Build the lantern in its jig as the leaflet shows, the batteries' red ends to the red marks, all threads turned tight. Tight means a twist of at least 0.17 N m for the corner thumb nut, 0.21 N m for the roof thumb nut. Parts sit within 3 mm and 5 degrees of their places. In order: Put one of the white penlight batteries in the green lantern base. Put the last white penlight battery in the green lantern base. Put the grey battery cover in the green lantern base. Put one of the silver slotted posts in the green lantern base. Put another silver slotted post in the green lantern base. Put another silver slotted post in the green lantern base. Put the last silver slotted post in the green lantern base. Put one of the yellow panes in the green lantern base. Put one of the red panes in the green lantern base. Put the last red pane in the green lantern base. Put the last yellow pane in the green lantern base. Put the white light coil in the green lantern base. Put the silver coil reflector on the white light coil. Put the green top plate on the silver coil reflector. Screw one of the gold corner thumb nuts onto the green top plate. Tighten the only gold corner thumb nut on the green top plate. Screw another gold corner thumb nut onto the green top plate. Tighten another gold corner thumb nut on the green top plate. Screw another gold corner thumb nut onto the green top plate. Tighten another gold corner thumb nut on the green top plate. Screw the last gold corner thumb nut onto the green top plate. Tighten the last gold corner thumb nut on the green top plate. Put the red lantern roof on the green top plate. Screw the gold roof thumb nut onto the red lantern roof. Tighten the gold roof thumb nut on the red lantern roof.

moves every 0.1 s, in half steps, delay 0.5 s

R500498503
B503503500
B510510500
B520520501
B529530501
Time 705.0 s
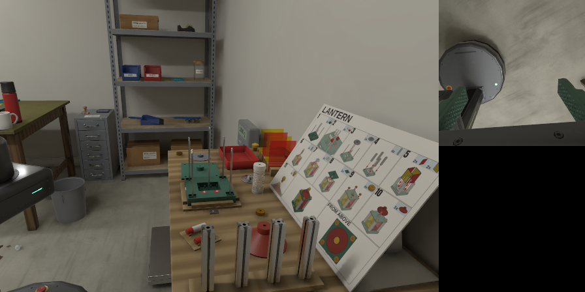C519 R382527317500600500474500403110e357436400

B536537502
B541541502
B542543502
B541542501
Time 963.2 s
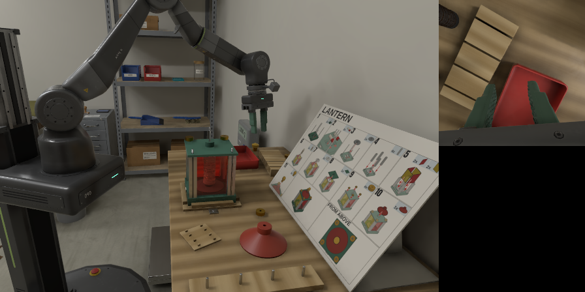C519 R542568492512599489426501433038e457462481

R553530541500454494500
R531544522501472496500
R513558510500488497500
R501552501
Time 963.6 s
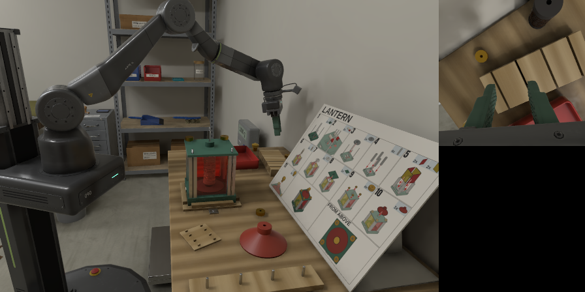C519 R562573508522598496478501402038e468477489

R500536500501500499500
R497518497
R497504497
hold
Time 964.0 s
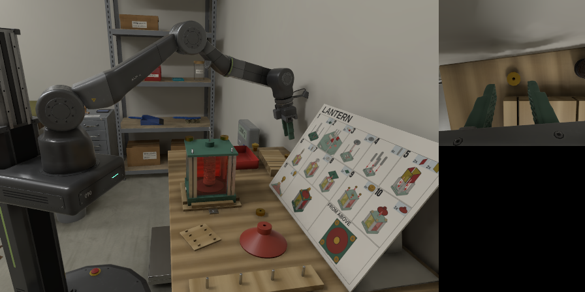C519 R574581518525597504516500401038e476492493

hold
hold
hold
hold
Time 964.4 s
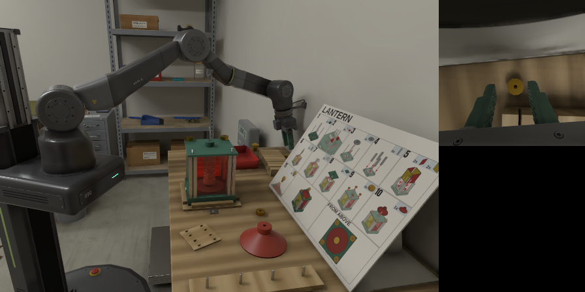C519 R575590519525597505517500401038e478496494

R497496497
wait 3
R499520496500498500500
R499540493
R497546494500498500500
R497536497500498500477
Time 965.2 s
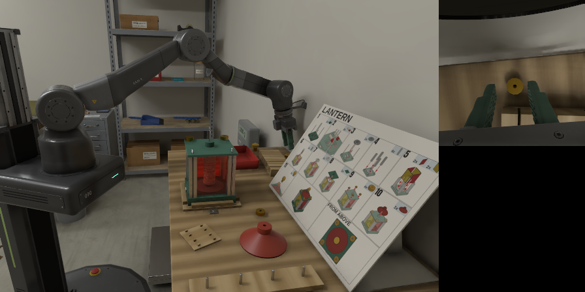C519 R575590518525597505517500401038e478496494

R499518499
R499506499
hold
hold
hold
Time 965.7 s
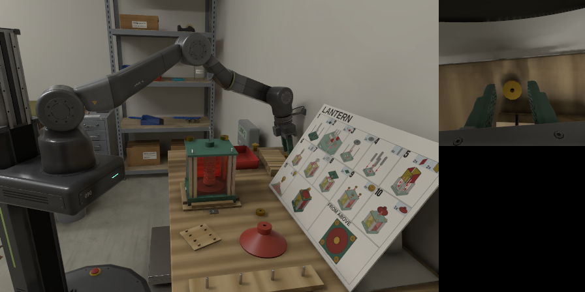C519 R575597518525597505518500402038e479499494

hold
hold
R496498499500500500490
hold
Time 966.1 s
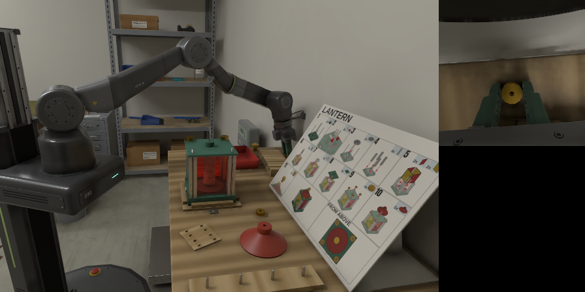C519 R575600518525597505519500402023e480501494

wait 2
R499474499
R496452501
R489446511
R477456526
R463476545500502500500
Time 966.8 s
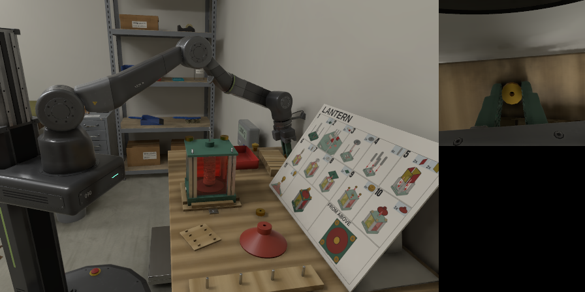C519 R575600518525597505519500402022e480501494

R454494561
R451504564
R455506557
R466516540
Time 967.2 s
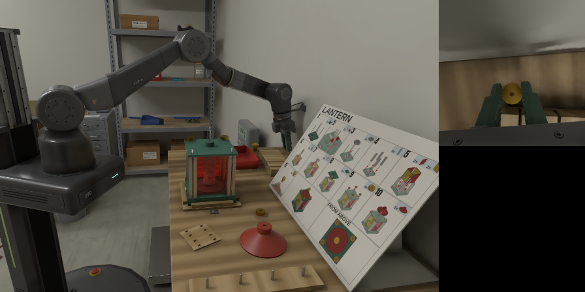C519 R573591519525597505518500402022e478496494

R479526521
R490532507
R496526501
R499514499
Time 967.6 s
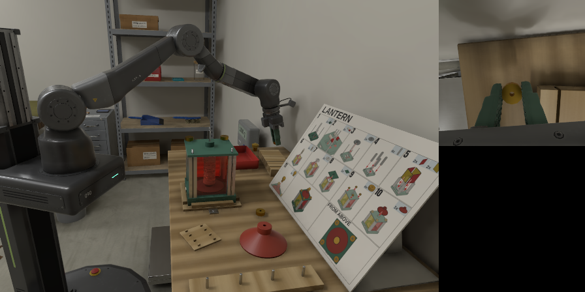C519 R564591532525597504518500402022e472492500

R499504499
hold
hold
R499504499
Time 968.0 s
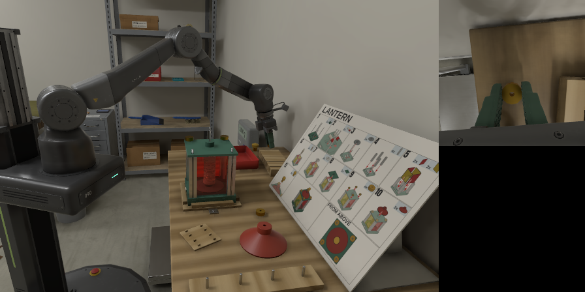C519 R560597537525597505518500402022e471494504

R499510499499502499515
R497508500
R497502500501500499500
hold
hold
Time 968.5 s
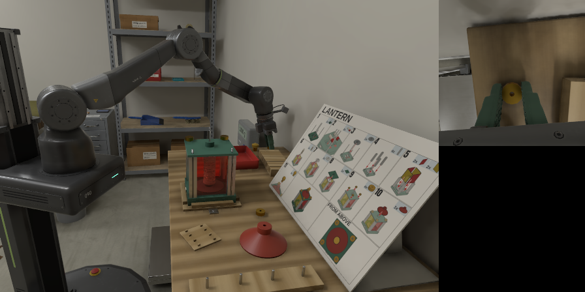C519 R560598537525597505518500402022e471495504

hold
hold
hold
R496478499
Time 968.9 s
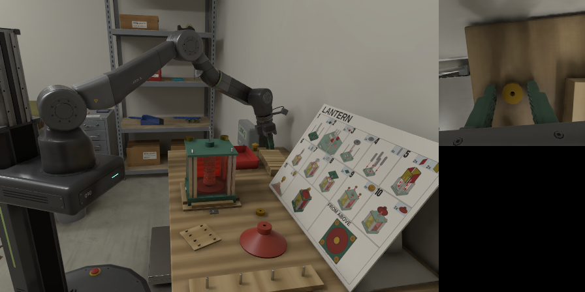C519 R560600537526597504517500401037e471496505

R494458497500496500500
R493454499497484503500
R494468500496470504500
R497480500492448506500
R499488499489430506500
R499492499489420509500
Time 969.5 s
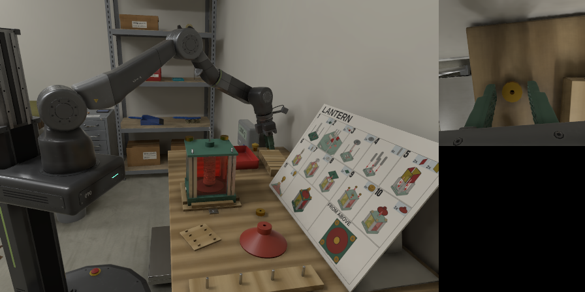C519 R560597537526596505517500402037e471495504

R497490500487416510500
R497488500486414509500
R497490500486414509500
R499490499489416509500
